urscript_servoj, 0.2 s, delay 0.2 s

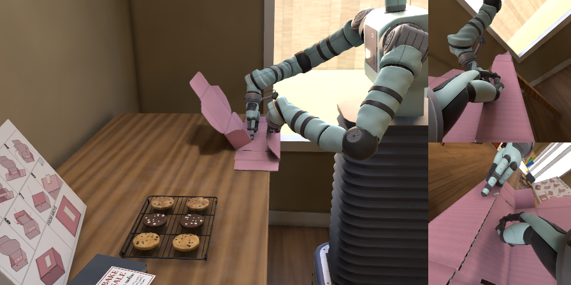R joints 53 36 -56 86 93 -64 -13, 486 -50 809, -1 -1 -100, 22 98 -1, 0, tips 28 66 79, 23 94 102, 4 33 53. L joints 28 37 -37 108 85 -62 -16, 413 50 830, 7 -26 -96, -25 93 -27, 0, tips 28 -65 80, 26 -94 101, 4 -34 55. Torso joints 255. Base. Camera 423 1488 1378, 13 -92 -37, -99 -12 -3
servoj([0.9258, 0.6333, -0.9750, 1.5066, 1.6302, -1.1099, -0.2327]) # right
rq_move(255) # right
set_thumb([0.028, 0.066, 0.079]) # right
set_index([0.023, 0.094, 0.102]) # right
set_middle([0.004, 0.033, 0.053]) # right
servoj([0.4966, 0.6461, -0.6500, 1.8863, 1.4891, -1.0748, -0.2807]) # left
rq_move(255) # left
set_thumb([0.028, -0.065, 0.080]) # left
set_index([0.026, -0.094, 0.101]) # left
set_middle([0.004, -0.034, 0.055]) # left
set_torso([0.255])
set_base([0.000, 0.000, 0.0000])

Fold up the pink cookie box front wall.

servoj([0.9374, 0.6195, -1.0038, 1.4921, 1.6160, -1.1378, -0.2187]) # right
rq_move(254) # right
set_thumb([0.028, 0.066, 0.080]) # right
set_index([0.031, 0.082, 0.104]) # right
servoj([0.4070, 0.7626, -0.6403, 2.0907, 1.4903, -1.1032, -0.2159]) # left
set_thumb([0.027, -0.065, 0.079]) # left
set_index([0.023, -0.091, 0.102]) # left
set_middle([0.004, -0.034, 0.054]) # left
set_base([0.000, 0.000, -0.0001])
